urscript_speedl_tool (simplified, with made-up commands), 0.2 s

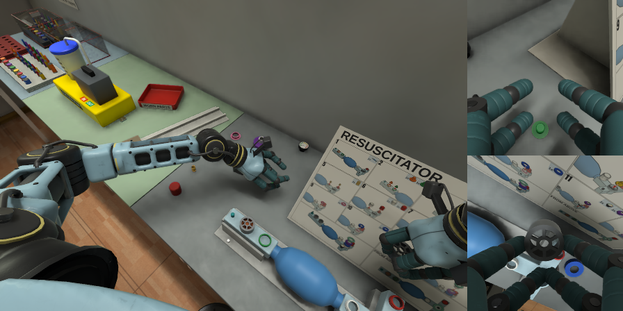R 298 420 107, -1 100 0, 99 1 -16, 28, tips 18 -23 130, 19 22 130, -19 5 130, -19 -5 131. L 126 523 360, 81 58 0, 4 -6 -100, 23, tips 19 20 131, 19 -19 131, -19 -20 131, -19 20 131. Base. Camera 585, 0 77 64, 100 0 0

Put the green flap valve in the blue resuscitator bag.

right: speedl(in_tool([0.000, 0.000, 0.000, 0.00, 0.00, 0.00]), a=5)
right: rq_move(225)
right: set_thumb([0.000, 0.000, 0.000])
right: set_index([0.000, 0.000, 0.000])
right: set_middle([0.000, 0.000, 0.000])
right: set_ring([0.000, 0.000, 0.000])
left: speedl(in_tool([-0.020, 0.003, -0.007, 0.12, -0.79, -0.41]), a=5)
left: rq_move(213)
left: set_thumb([0.000, -0.003, -0.001])
left: set_index([0.000, -0.004, 0.000])
left: set_middle([0.000, 0.000, 0.000])
left: set_ring([0.000, 0.000, 0.000])
set_base([0.000, 0.000, 0.00])
